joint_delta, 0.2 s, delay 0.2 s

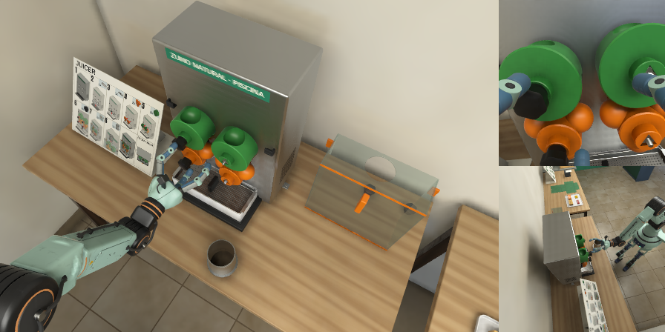R joints 8 26 112 19 -58 122, 655 -168 302, 91 -40 -2, -32 -69 -65, 107, tips 0 -62 146, 53 31 147, -53 31 147. Torso joints 198. Base. Camera 162 -371 1095, 53 4 -84, 10 -99 2

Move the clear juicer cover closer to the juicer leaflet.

R554500514429502378501t500500500i500500500m500500500 B500500500
